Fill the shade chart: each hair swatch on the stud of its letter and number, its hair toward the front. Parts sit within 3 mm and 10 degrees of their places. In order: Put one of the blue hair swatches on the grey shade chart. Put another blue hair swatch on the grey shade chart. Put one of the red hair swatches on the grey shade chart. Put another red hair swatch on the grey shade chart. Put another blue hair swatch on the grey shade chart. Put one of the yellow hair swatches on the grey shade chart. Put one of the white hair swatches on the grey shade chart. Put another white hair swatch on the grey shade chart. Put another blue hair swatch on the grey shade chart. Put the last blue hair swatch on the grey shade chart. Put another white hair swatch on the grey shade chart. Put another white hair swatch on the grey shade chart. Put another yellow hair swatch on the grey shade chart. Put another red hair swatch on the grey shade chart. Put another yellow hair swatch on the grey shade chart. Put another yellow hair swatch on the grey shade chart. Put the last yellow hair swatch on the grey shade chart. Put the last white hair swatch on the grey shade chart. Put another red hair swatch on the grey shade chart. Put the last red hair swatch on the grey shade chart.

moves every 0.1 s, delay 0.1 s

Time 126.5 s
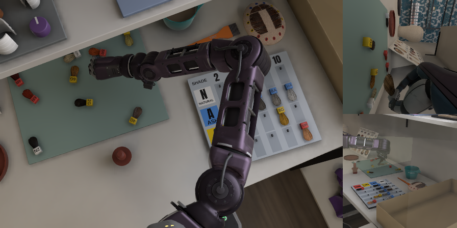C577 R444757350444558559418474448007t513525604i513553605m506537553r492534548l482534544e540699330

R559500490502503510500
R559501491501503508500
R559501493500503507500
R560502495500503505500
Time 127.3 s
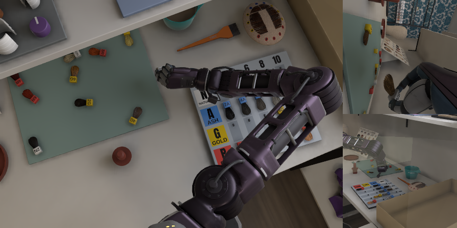C577 R493756345440548564420461455008t513525604i513553605m506538553r492535547l482535543e575694310

R560501500497503495500
R560500501497502492500
R559500502497502490500
R560499503496502489500
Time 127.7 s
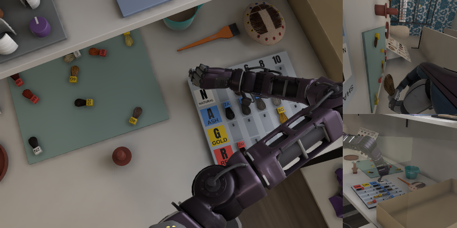C577 R517756344446555564416466459008t513525604i513553605m506538553r492535547l482535543e584686299

R558499504496502488500
R557499505496502485500
R558500505495502483500
R557501506495502483500
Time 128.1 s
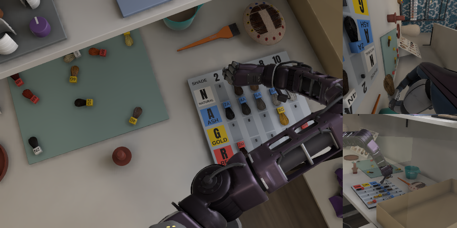C577 R541756346459567562410479463008t513525604i513553605m506538553r492535547l482535543e585676293

R556505506495502484500
R550512506496502486500
R541519505497501489500
R527524504498500493500
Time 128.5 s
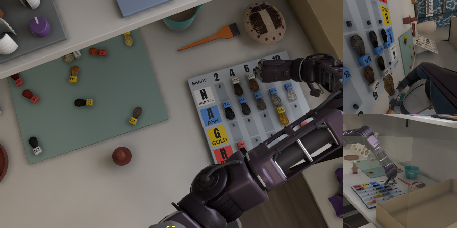C577 R564760348475578558406496466008t513525604i513553605m506538553r492535547l482535543e583672294

R514526503499500496500
R504521501
R500511500
hold
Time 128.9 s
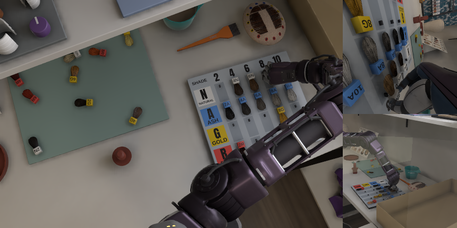C577 R570769349479580556406499465008t513525604i513553605m506538553r492535547l482535543e582679299

hold
R498499500
hold
R498501500500501499500
R498502500499502499500
R497503501499502499500
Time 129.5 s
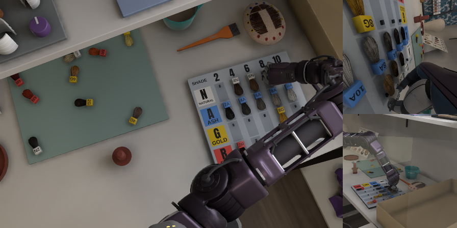C577 R570769349480580557406500466008t513525604i513553605m506538553r492535547l482535543e582679299

R497503500
R498503500
R499503500
R499504500
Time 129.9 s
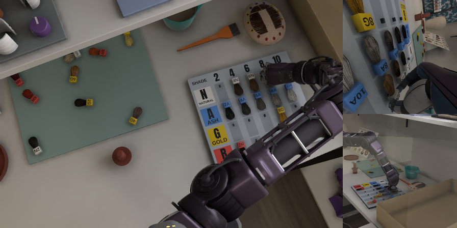C577 R570771349481581556405500468008t513525604i513553605m506538553r492535547l482535543e582680300

R499504499
R499503499
hold
hold
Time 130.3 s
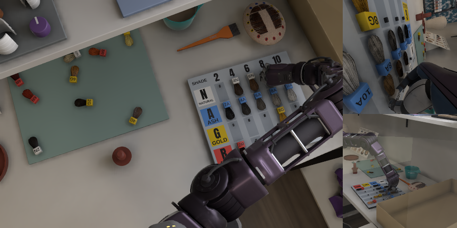C577 R570772349481581556405500468008t513525604i513553605m506538553r492535547l482535543e582681301

R499499500t501509497i501492498r500501500
Rt500503499i500497499
Rt500499500i500501500r500499500
R499499500t500497500i500503500r500499500
Rt500495500i500505500
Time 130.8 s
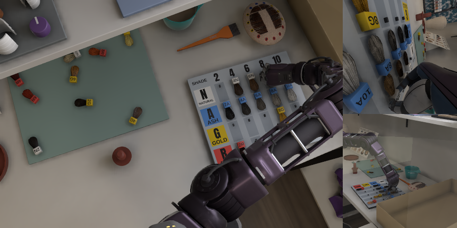C577 R570772349481581556405500468009t512524604i513554605m506538553r492536547l482535543e582681301

R499497500t500493500i500507500m500499504r500500503l500500502
R498488500t500495500i500505500m500500505r500499503l500499503
R497479500499501500500m500500505r500499506l500498505
R489475500499502500500m499500505
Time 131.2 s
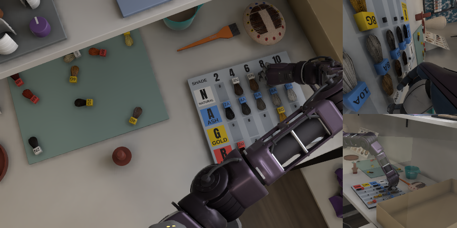C577 R570771349481581556405500468018t512518604i513560605m506537555r492535549l482534545e582680300

R478477501499503500500l500500503
R463484504499507499500m500499504r500500503l501500502
R451490506498511499500m500500502l501500502
R442495506497514500500
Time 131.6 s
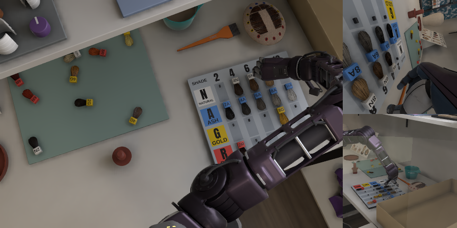C577 R562762350485582556404501473019t512517604i513561605m505537560r492534554l482533549e582671296

R439497506497516500500m500500501
R439499506497517500500
R439499506497517500500
R440500506497517500500
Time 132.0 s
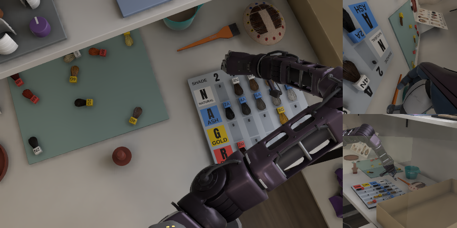C577 R539761353498584554400501494019t512517604i513561605m505537562r492534556l482533550e582671296

R439500505496517500500
R439499506496517501500
R439499507497517501500
R439498508498518501500
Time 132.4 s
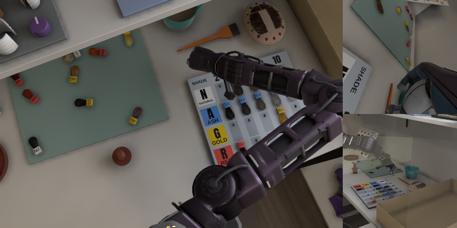C577 R515761355509587548402500518019t512517604i513561605m505537562r492534556l482533550e582688301

R439498507498518500500
R440499507498517501500
R440500506497517501500
R440499506497518502500
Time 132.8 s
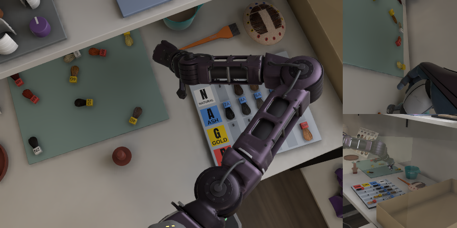C577 R491761358519589541409501541019t512517604i513561605m505537562r492534556l482533550e565696318

R440499506498518502500
R441499507498517502500
R441500506498517502500
R442499506498517502500
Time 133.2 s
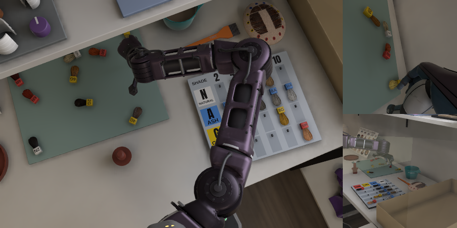C577 R467761361526591532422500563019t512517604i513561605m505537562r492534556l482533550e539701330

R441499506498517503500e431503503
R441500506498517503500e429495497
R442501506499516503500e430493490
R446504506499513502500e433497484
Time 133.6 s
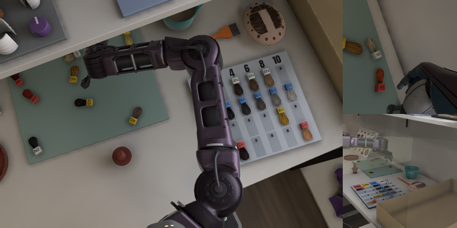C577 R443761363530593521440501580019t512517604i513561605m505537562r492534556l482533550e510703332

R453508505500510502500
R466513504501507502500
R479517503
R491514502500501501500
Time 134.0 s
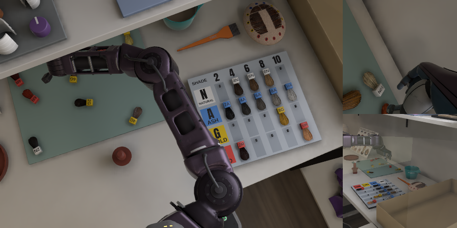C577 R424764365530594515453501588019t512517604i513561605m505537562r492534556l482533550e486704325

hold
hold
hold
hold
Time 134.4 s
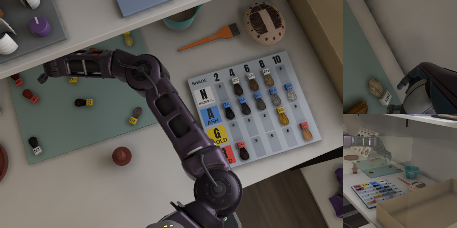C577 R421768366530594515454501589019t512517604i513561605m505537562r492534556l482533550e483706322

R502505499501500499500
R502510498501499499500
R502513498
R501512499501499500500t500505500i500496500
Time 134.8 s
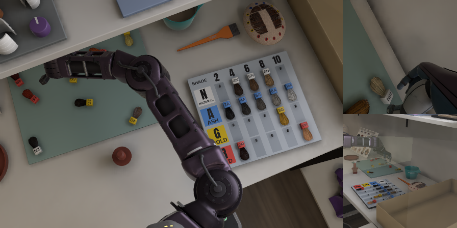C577 R422770366530594516454500589019t512517604i513561605m505537562r492534556l482533550e483708322

R501509499501500500500
R500506499i500496500
Rt500504500i500496500
Rt500503500i500496500
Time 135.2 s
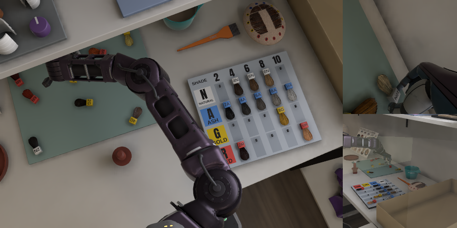C577 R422774366530594516453500588013t512522604i513558605m505537562r492534556l482533550e482710321

Rt500503500i500496500
Rt500503500i500496500
Rt500499500i500499500
Rt501504499i501495499m500500499r500500499l500500499
Rt501509497i501491497m500500497r500500498l500500498
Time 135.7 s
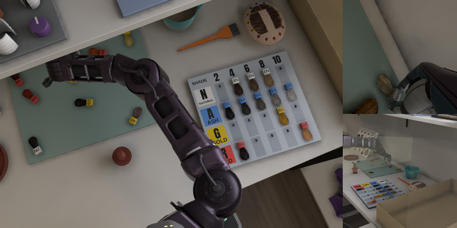C577 R422774366530594516453500588009t512524605i513554606m505537562r492534556l482533550e482710321

R501494499t501512497i501489497r500500497
R501483499i501490497m500500497l501500498
R507475498501499500500t501511497i502490497m500500497r500500498l501500498
R516473497502498500500i502489497r500500498
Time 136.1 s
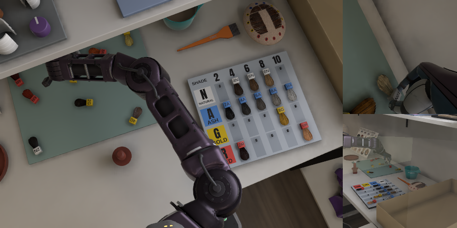C577 R422772366530594517453500588007t513525604i513553605m505537559r492534553l482533548e483709322

R530477496504496500500m500500497r500500498l500500498e540481519
R543482495507492501500r500500498l500500498e553484521
R554489494510489501500e564487519
R559495493511486500500m500500498r499500498l500500498
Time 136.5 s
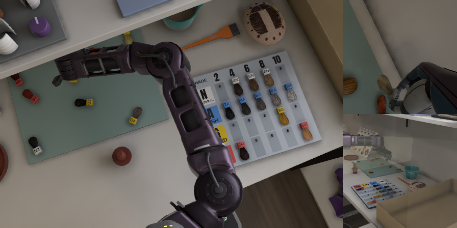C577 R433762365528593524448494585007t513525604i513553605m505537556r492534551l483533546e498702329

R561498492511485499500
R561500492511484499500
R562501492510484498500m500501498r500501499l500501499
R561501493509484497500
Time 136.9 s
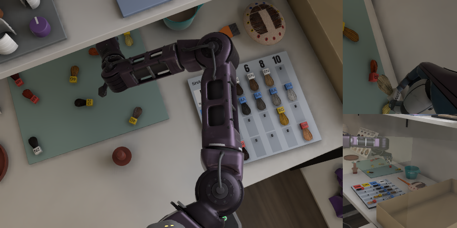C577 R457761363521587544432481571007t513525604i513553605m506537554r492533549l482533544e526700332

R560501493507485496500
R560501493506485496500
R561501493505485496500r500501499l500501499
R561500493504484495500
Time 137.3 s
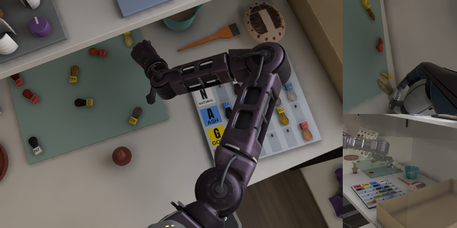C577 R481761361514581557417478552008t513525604i513553605m506538553r492534548l482534543e555699325

R560500494503485495500
R560500495502485495500e550488450
R560501495500485495500e544488450
R559500495498484494500r500501499
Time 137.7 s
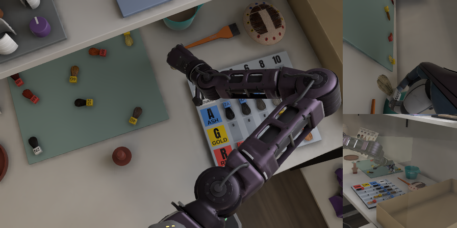C577 R505761359506577563407482532008t513525604i513553605m506538553r492535547l482535543e578695306

R559500496497484494500
R559500496496485494500
R560500496494485495500
R559499496493484495500
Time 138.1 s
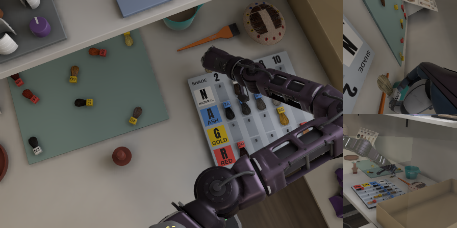C577 R530761357499579561401490511008t513525604i513553605m506538553r492536547l482535542e589688290

R559499496492484495500
R558499497490484495500
R558500497489484495500
R557501498488484495500
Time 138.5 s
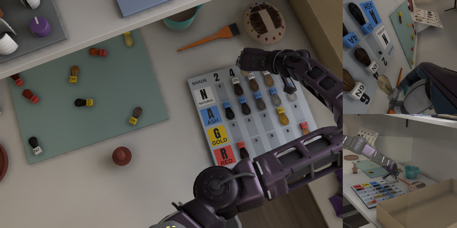C577 R554761355492585552401497489008t513525604i513553605m506538553r492536547l482535542e591684285

R554504498488487496500
R547509498490490497500
R534515499493493498500
R518520500
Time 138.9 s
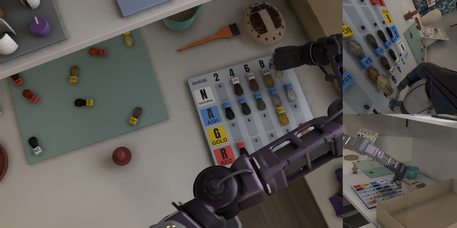C577 R577763353488592536404499471008t513525604i513553605m506538553r492536547l482535542e588687292

R506518501
hold
R498502500
hold
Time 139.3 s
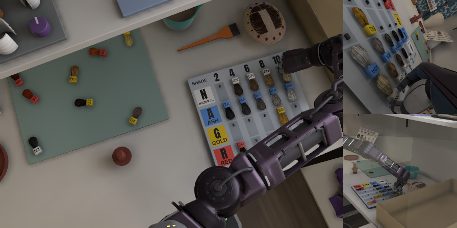C577 R582769353487594533405499468008t513525604i513553605m506538553r492536547l482535542e585693298

hold
hold
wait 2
R496499500
hold
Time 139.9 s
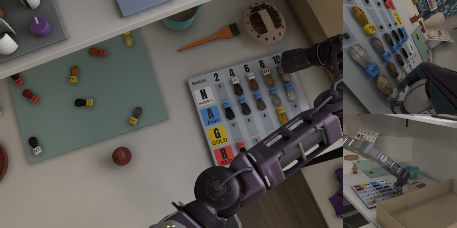C577 R582769353488594533405499468008t513525604i513553605m506538553r492536547l482535542e585693298

hold
hold
R499501499498500501500
R499502500496500501500
R498502501497501501500
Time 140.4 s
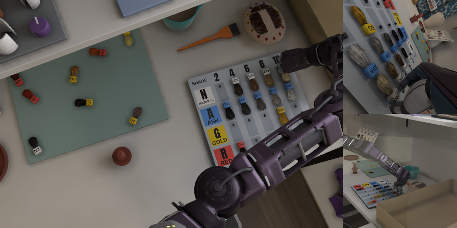C577 R582769353487594532405498468008t513525604i513553605m506538553r492536547l482535542e585693298

R498502501
R498503499
R498503499500500500500
R499504499
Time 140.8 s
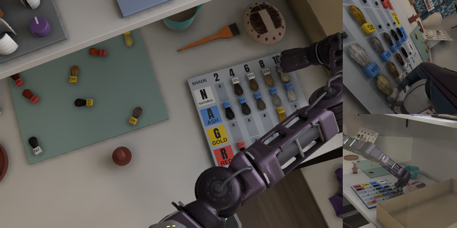C577 R581771353487595530405496469008t513525604i513553605m506538553r492536547l482535542e583695300

R499504499
hold
R498500499
hold
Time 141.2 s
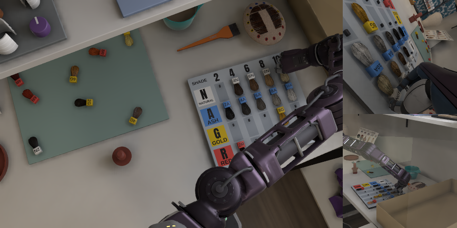C577 R582772353487595530405496469008t512525604i513553605m506538553r492536547l482535542e583696301

hold
Rt501505499i501494498
R498499499t500500501i500499500
Rt500498500i500502500
Rt500496500i500504500
Rt500494500i500508500m500500502r500500501l500500501
R498496500t501494500m500500505r500498505l500498504
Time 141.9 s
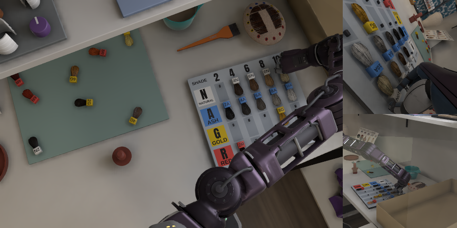C577 R582772353487595530405496469012t512522604i513556605m506538553r492536547l482535542e583696301

R498488499t501496500i500504500r500499504l500499503
R498479498m500500505r500498504l501499505
R493474495m500499504r500499504e510485485
R485473493502501500500m500499504r500499504l501499503
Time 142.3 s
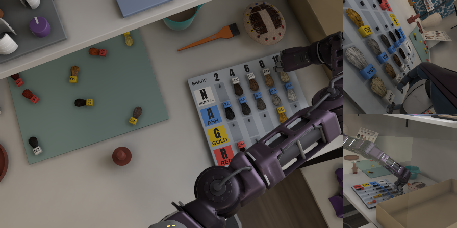C577 R581767353487595530405496469019t513517604i513561605m506538558r492534551l482533547e584693299

R472477488506501501500m500499503r500501503l500499502
R460481483509502501500r500500501
R451488479513503501500r500500501l500500501
R445494478515504502500
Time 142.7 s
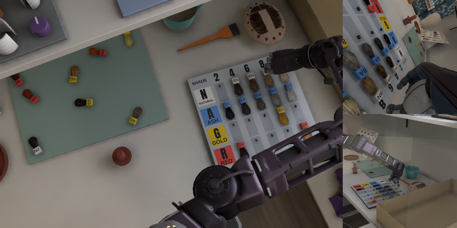C577 R569758348487592538404499471019t513517604i513561605m506537562r492534555l482532549e590683287

R443498479515504503500
R442500480515504503500
R442501482513504502500
R442501484511504502500
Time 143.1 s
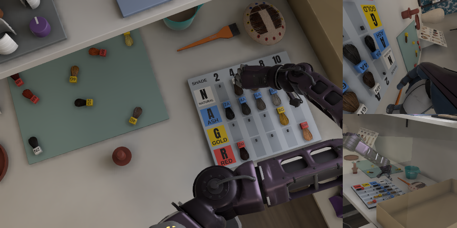C577 R547757341488581557403502477019t513517604i513561605m506537562r492534555l482533550e593679276

R441501486509504503500
R441501487508504503500
R441501489506504502500
R440500491504504502500
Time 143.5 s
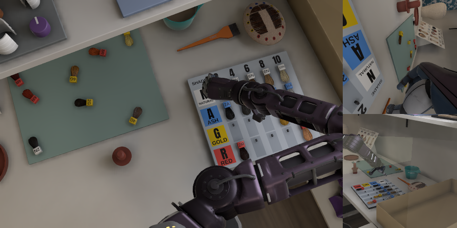C577 R524757336490573568401502483019t513517604i513561605m506537562r492534555l482533550e593681279

R441500493502504502500
R441499495500504502500
R441500496498504502500
R441499498497504502500
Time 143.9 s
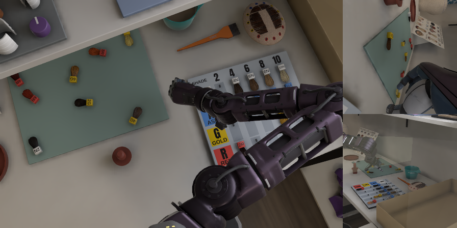C577 R500757333492572569401499489019t513517604i513561605m506537562r492534555l482533550e584687299

R441499500495504501500
R441499501493504501500
R440499503491504501500
R441498505489504500500
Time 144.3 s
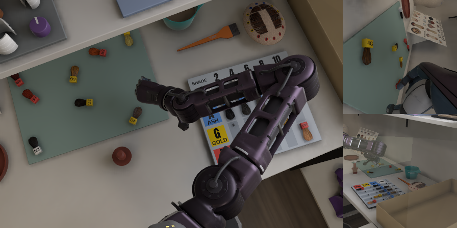C577 R477758333494577563400497495019t513517604i513561605m506537562r492534555l482533550e566697318

R441498507487504500500
R441498508486503500500
R442498510484503500500
R443499512483504500500
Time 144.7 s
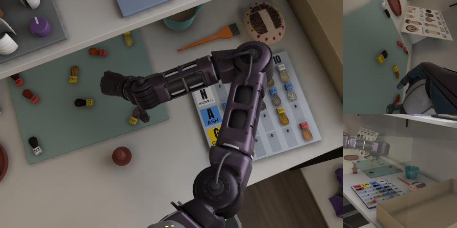C577 R453758336498588548400497500019t513517604i513561605m506537562r492534555l482533550e543703329

R443501513482504500500e446499508
R445504514483503499500e446499504
R450509514486502500500e451502500
R458516512489502500500e456507497
